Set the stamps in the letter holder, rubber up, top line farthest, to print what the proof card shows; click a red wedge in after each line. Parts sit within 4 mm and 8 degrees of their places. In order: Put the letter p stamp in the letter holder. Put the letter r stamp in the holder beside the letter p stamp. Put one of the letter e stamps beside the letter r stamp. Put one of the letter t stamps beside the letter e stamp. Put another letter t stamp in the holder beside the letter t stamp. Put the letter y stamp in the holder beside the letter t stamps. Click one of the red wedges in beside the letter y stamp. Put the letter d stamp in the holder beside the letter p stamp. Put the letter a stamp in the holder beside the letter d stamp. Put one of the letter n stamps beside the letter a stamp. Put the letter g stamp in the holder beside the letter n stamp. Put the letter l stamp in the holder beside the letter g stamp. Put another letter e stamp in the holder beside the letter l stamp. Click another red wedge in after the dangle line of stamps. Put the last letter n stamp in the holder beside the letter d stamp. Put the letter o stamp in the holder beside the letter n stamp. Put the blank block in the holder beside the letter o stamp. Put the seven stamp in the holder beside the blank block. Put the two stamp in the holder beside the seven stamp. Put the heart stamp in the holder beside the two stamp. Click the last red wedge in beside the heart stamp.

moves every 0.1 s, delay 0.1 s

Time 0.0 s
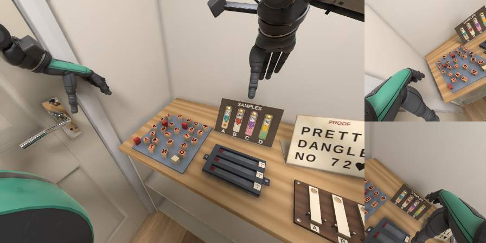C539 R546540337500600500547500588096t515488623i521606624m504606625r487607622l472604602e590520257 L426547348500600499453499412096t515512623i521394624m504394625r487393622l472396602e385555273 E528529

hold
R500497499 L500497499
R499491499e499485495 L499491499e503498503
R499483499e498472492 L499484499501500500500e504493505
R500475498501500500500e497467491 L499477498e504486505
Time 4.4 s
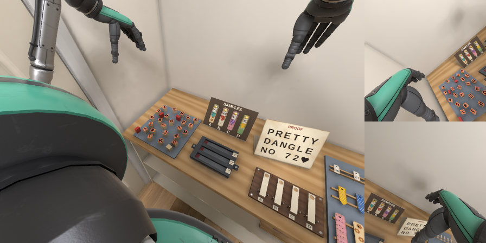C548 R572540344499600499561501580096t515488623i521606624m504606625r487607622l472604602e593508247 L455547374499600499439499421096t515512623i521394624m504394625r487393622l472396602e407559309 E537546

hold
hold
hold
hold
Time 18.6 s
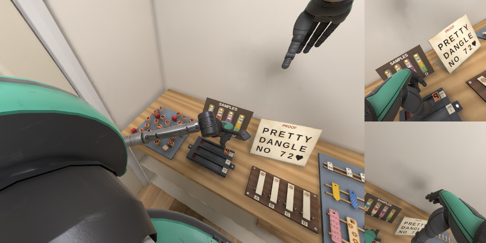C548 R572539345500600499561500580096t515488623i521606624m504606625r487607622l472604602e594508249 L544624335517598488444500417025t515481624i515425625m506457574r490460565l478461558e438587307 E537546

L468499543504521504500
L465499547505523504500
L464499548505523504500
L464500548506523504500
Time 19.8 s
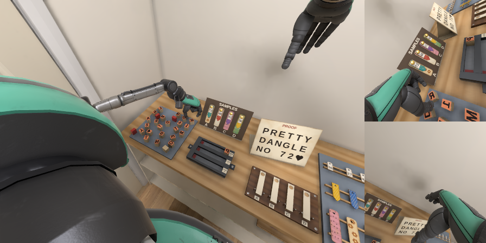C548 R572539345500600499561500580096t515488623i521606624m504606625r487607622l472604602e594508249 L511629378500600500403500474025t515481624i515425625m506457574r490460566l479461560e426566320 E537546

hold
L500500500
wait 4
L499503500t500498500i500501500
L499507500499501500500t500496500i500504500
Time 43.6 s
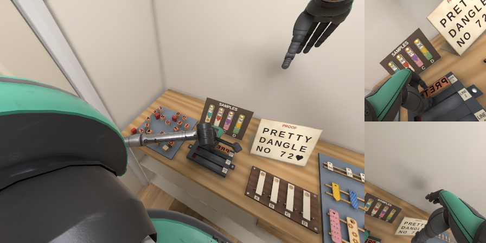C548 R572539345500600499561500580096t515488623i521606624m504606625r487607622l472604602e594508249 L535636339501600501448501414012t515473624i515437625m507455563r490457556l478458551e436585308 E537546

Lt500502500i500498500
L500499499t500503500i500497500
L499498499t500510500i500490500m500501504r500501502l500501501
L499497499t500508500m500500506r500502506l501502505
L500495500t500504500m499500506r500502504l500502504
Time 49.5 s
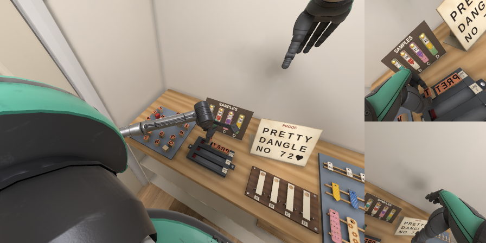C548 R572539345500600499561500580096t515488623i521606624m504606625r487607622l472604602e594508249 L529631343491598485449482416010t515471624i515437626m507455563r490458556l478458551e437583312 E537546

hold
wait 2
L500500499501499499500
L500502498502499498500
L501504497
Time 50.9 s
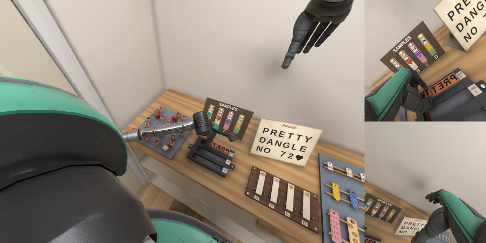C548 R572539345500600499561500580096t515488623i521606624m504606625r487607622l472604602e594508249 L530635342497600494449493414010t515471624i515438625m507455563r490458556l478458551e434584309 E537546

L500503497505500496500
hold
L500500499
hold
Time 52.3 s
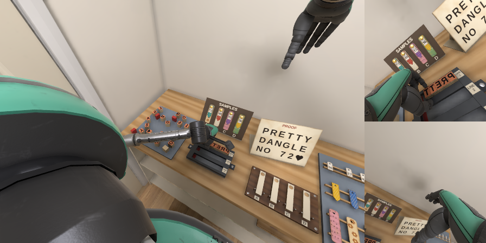C548 R572539345500600499561500580096t515488623i521606624m504606625r487607622l472604602e594508249 L530636341502600501449502414024t515480624i515427626m507456566r490459558l478460553e431584307 E537546

L500493500t500499500m500500506l500501505
L500486500m500501505r500500502
L500480500r500500502l500499503
L499478502500502500500r500500502l501500502
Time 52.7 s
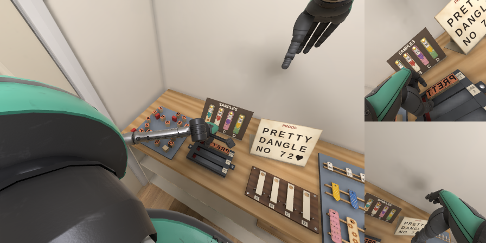C548 R572539345500600499561500580096t515488623i521606624m504606625r487607622l472604602e594508249 L530632341502600501449502414025t515481624i515426626m507457573r490460563l478461558e431583307 E537546

L497480507500504500500r500500502
L492487519499510499500r500500502
L487494532498518498500
L479498541496525498500
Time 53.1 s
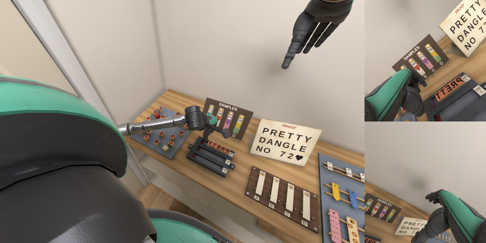C548 R572539345500600499561500580096t515488623i521606624m504606625r487607622l472604602e594508249 L528625347503600500440502420025t515481624i515426626m507457574r490460565l479461560e428579311 E537546

L473499544495528497500
L469498542495529496500
L466498536495528497500
L465498532495528498500
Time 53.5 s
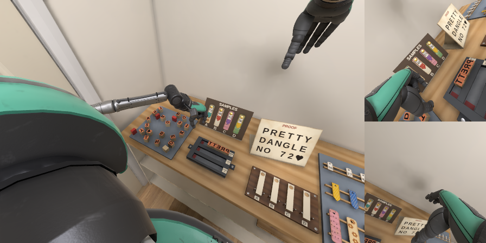C548 R572539345500600499561500580096t515488623i521606624m504606625r487607622l472604602e594508249 L516624363505600491413500451025t515481624i515426626m507457574r490460566l479461560e419564317 E537546

L458500526494531498500
L449500521492535499500
L440499512492538500500
L436499503491539500500
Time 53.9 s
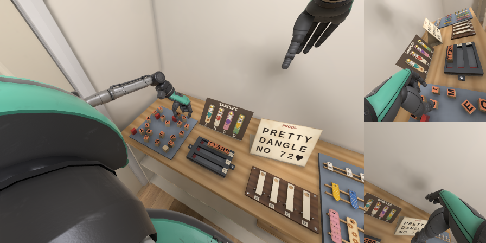C548 R572539345500600499561500580096t515488623i521606624m504606625r487607622l472604602e594508249 L496624374500598480400499496025t515481624i515426626m507457574r490460566l479461560e421562320 E537546

L430500492491539502500
L425501483492538504500
L427504477493534505500
L434507474494530505500
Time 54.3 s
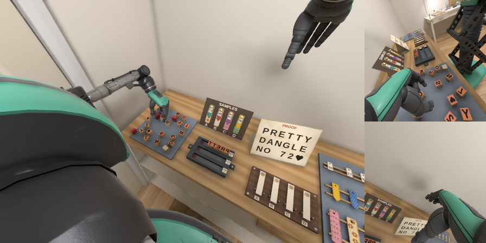C548 R572540345500600499561500580096t515488623i521606624m504606625r487607622l472604602e594508249 L466624369485595473413500549025t515481624i515426626m507457574r490460566l479461560e425560323 E537546

L452509478496522505500
L470511486497513504500
L486510492498506502500
L495508497
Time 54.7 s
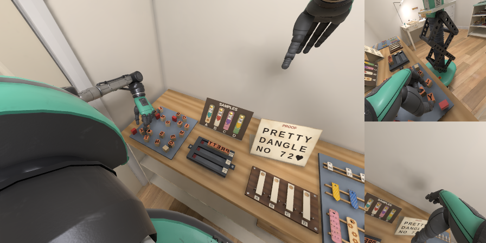C548 R572539345500600499561500580096t515488623i521606624m504606625r487607622l472604602e594508249 L447628362474593474429501571025t515481624i515426626m507457574r490460566l479461560e420559321 E537546

L499505499500501501500
hold
hold
hold
hold
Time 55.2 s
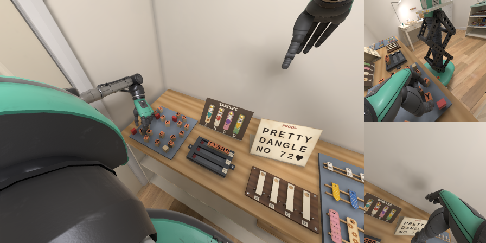C548 R572539345500600499561500580096t515488623i521606624m504606625r487607622l472604602e594508249 L447630361473593474430500571025t515481624i515426626m507457574r490460566l479461560e421559321 E537546

L500504500t500496501i500505500
L500508500500501500500i500506500
L499510500t500495500i500506500
L499510500500501501500t500494500i500506500
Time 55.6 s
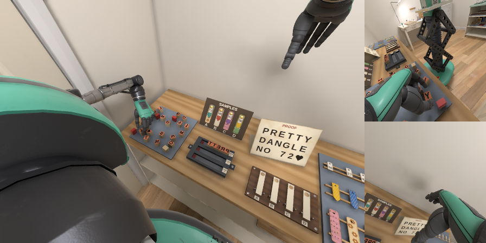C548 R572539345500600499561500580096t515488623i521606624m504606625r487607622l472604602e594508249 L447632361473593474431500572019t515478625i515431626m507457574r490460566l479461560e422560321 E537546

L500509500t500494500i500506500
L500506500t500495500i500506500
L500504500t500495500i501507500
L501503500t500496498i501505498
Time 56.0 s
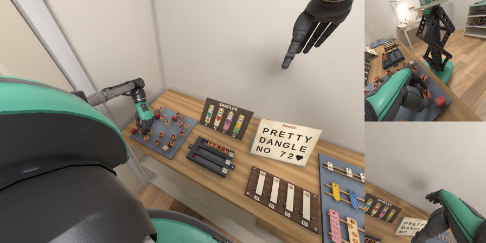C548 R572539345500600499561500580096t515488623i521606624m504606625r487607622l472604602e594508249 L446635361472592474431500572011t515472625i515436626m507457574r490460566l479461560e424562321 E537546

Lt500490497i501510496m500500498r500500498l500499498
L500501500t501484495i502514495m500500497r500500497l501500497
Lm500500497r500500497l501500497
L500499500m500500497r500500497l501500497
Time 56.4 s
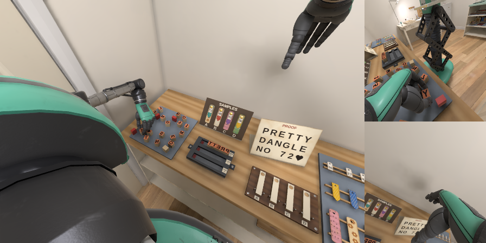C548 R572539345500600499561500580096t515488623i521606624m504606625r487607622l472604602e594508249 L447636362472593474431500572009t515471624i516438625m507456571r490460563l479461558e424562321 E537546

L500497500m500500497r500500497
L499493500m500500497r500500497l500500498
L499485499i502514495m500500497r500499497l500500498
L501478499
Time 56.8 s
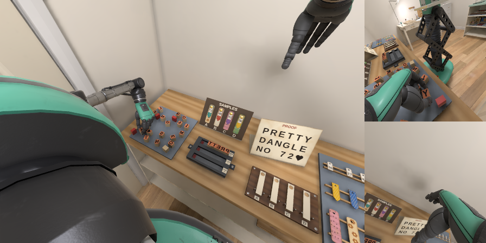C548 R572539345500600499561500580096t515488623i521606624m504606625r487607622l472604602e594508249 L446634361472593474431500572009t515471624i516437626m507456568r490460560l479461555e424562321 E537546

L504476499m500500497r500499498l500499498
L509479497
L524486495499500500500e501496503
L542493492498500501500t502485496m500499498r500499498l500499499
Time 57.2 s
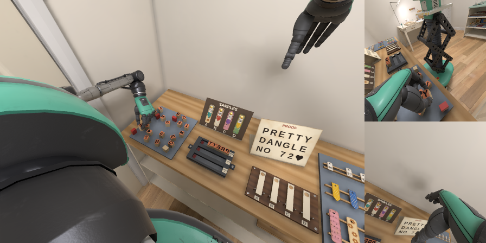C548 R572539345500600499561500580096t515488623i521606624m504606625r487607622l472604602e594508249 L450625361472593474431499572009t515471624i516438625m507456565r490459558l479460552e420558321 E537546

L561498488497498501500
L574500485497495501500
L580500485498486502500
L581500485498475503500
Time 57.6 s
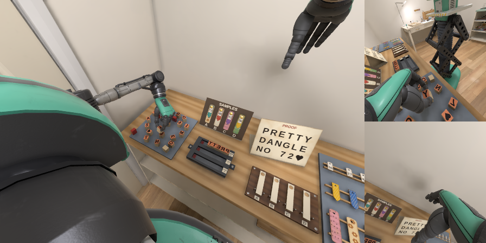C548 R572539345500600499561500580096t515488623i521606624m504606625r487607622l472604602e594508249 L477624355472591469427501569010t515471624i516438625m507455563r490458556l478459551e428563323 E537546

L579500485498462503500e510512497
L574500486499452504500
L563500488500446505500
L550500490501444506500
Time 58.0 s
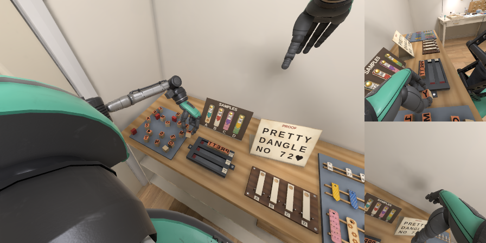C548 R572540345500600499561500580096t515488623i521606624m504606625r487607622l472604602e594508249 L510624349487588455402495517010t515471624i516438625m507455563r490458556l478459551e433569322 E537546

L531500494502447506500
L515500496502452505500
L506502497502456505500e476495488
L502506497501458505500e486504487
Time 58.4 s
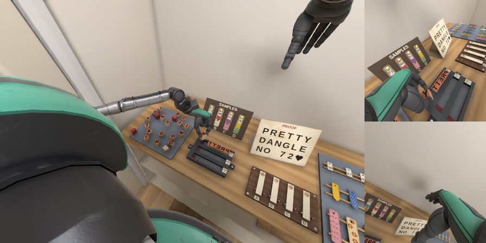C548 R572540345500600499561500580096t515488623i521606624m504606625r487607622l472604602e594508249 L523625346514590458421485440010t515471624i516438625m507455563r490458556l478459551e421567317 E537546

L502509497501466504500
L503511498501478503500
L503512498501488502500
L502510498
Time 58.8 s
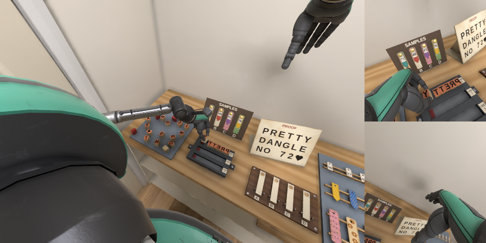C548 R572540345500600499561500580096t515488623i521606624m504606625r487607622l472604602e594508249 L525629346524591466447483417010t515471624i516438625m507455563r490458556l478459551e420570314 E537546

L502507499
hold
L500501500
hold
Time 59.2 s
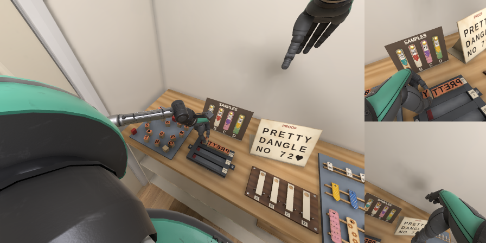C548 R572540345500600499561500580096t515488623i521606624m504606625r487607622l472604602e594508249 L525632345524591467449483416010t515471624i516438625m507455563r490458556l478459551e421572312 E537546

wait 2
L501497499504500507500
L502494498508500512500
L504495498509500513500t503485496i501513496r499499500l500499499
L504499498508500511500
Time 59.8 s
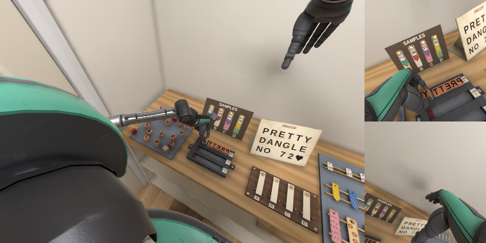C548 R572540345500600499561500580096t515488623i521606624m504606625r487607622l472604602e594508249 L526631345516595472450483415010t515471624i516438625m507455563r490458556l478459551e424573313 E537546

hold
L501500500502500502500
hold
L500500499
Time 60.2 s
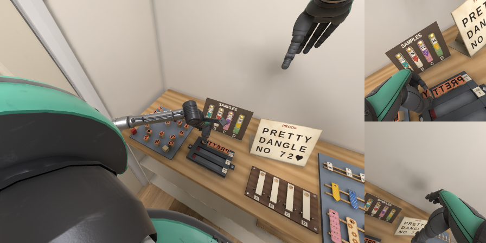C548 R572540345500600499561500580096t515488623i521606624m504606625r487607622l472604602e594508249 L526631345506598479452485414010t517471624i515438625m507455563r490457556l478458551e427575314 E537546

hold
hold
hold
L499500500500502500500
L499500500500505499500
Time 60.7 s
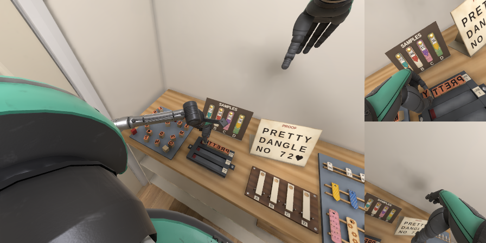C548 R572540345500600499561500580096t515488623i521606624m504606625r487607622l472604602e594508249 L526631345506598480452485414010t517471624i515438625m507455563r490457556l478458551e428575314 E537546

L500501499500506499500t500486496i502514496
L501502499500505499500
L501503499
L501505499
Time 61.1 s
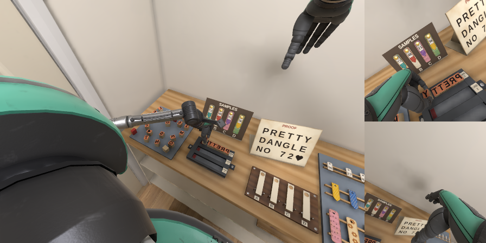C548 R572540345500600499561500580096t515488623i521606624m504606625r487607622l472604602e594508249 L526631345505598479445486418010t516471624i515437626m507455563r490457556l478458551e427575314 E537546

L502505499501500499500
L502503501
L501502500503500498500
L500503497506500497500
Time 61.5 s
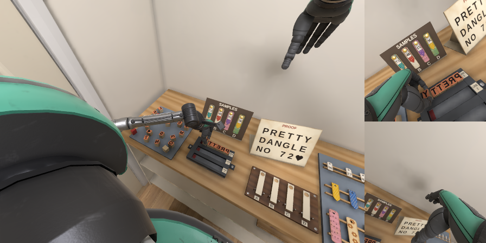C548 R572540345500600499561500580096t515488623i521606624m504606625r487607622l472604602e594508249 L527633345506598480445487418010t516471624i515437626m507455563r490457556l478458551e427575314 E537546

L500504496508500496500
L499505495508500495500
L499504495508500495500
L499502497505500497500
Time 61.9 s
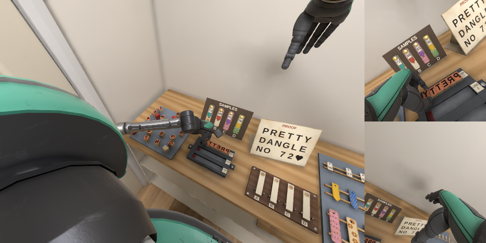C548 R572540345500600499561500580096t515488623i521606624m504606625r487607622l472604602e594508249 L527635344512599490445498417010t516471624i515437626m507455563r490457556l478458551e424576311 E537546

L500501499
hold
L500500500
Lt500490498i502510497
Lt500497499i500503499
Lt500501500i500499500
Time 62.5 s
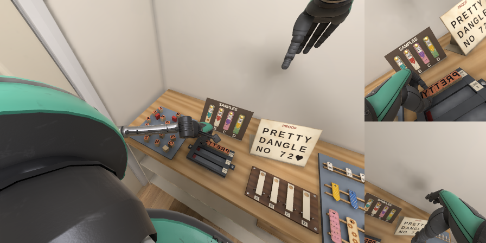C548 R572540345500600499561500580096t515488623i521606624m504606625r487607622l472604602e594508249 L527636343514599494445503417010t516471624i515437626m507455563r490457556l478458551e423576310 E537546

Lt500501500i500499500
Lt500502500i500498500
Lt500502500i500498500
Lt500506500i500493500m500500502r500501502l500501501
Lt500508500i500491500m500501506r500502504l500501503
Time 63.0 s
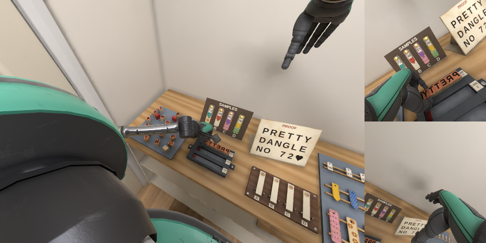C548 R572540345500600499561500580096t515488623i521606624m504606625r487607622l472604602e594508249 L527636343514599494445503417015t516474624i515434626m507455563r490457556l478458551e423576310 E537546

Lt500505500m500502507r500501503l501503504
Lm499501507r500501506l501502505
Lm499500505l501500502
Lm500499504r500501505l501500502
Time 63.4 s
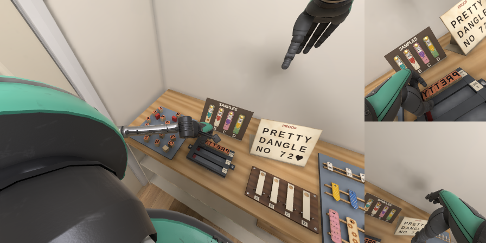C548 R572540345500600499561500580096t515488623i521606624m504606625r487607622l472604602e594508249 L527636343514599494445503417024t515480624i515425626m506457572r490459563l478461556e423576310 E537546

Lr500500502l500500502
Lr500500502
Ll500500502
L500499499
hold
L499498500l501500501
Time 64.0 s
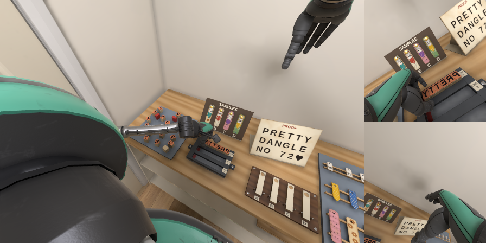C548 R572540345500600499561500580096t515488623i521606624m504606625r487607622l472604602e594508249 L527636343514599494445503417025t515481624i515425626m507456574r490460566l478461559e423576309 E537546

L499497500
L500495499
L500493499
L500486500
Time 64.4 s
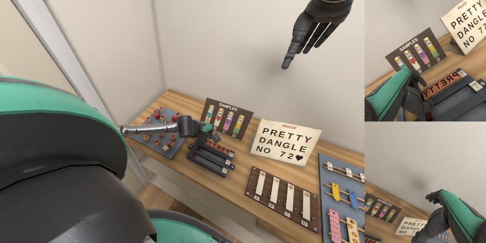C548 R572540345500600499561500580096t515488623i521606624m504606625r487607622l472604602e594508249 L527634343514599494445503417025t515481624i515425626m507456574r490460566l479461560e422576310 E537546

L500480500
L498479501500498500500
L495481505500494500500
L487487513500486501500e497495503
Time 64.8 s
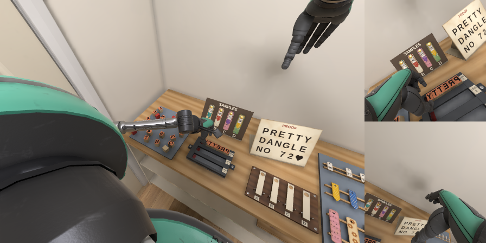C548 R572540345500600499561500580096t515488623i521606624m504606625r487607622l472604602e594508249 L526627343514599495446503416025t515481624i515425626m507456574r490460566l479461560e421574311 E537546

L479494521500477502500e499498501
L470498530500467503500
L464500536499460504500
L461500540499456504500
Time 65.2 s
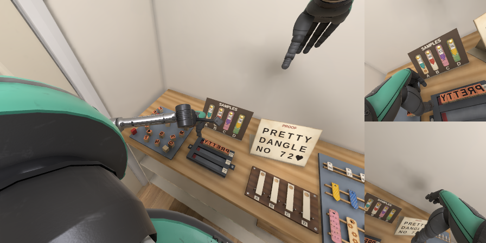C548 R572539345500600499561500580096t515488623i521606624m504606625r487607622l472604602e594508249 L518624352513599499475502403025t515481624i515425626m507456574r490460566l479461560e421573311 E537546

L460500541499455505500
L459501542498454505500
L460502540497456505500e527509509
L465503536497461504500e527505511
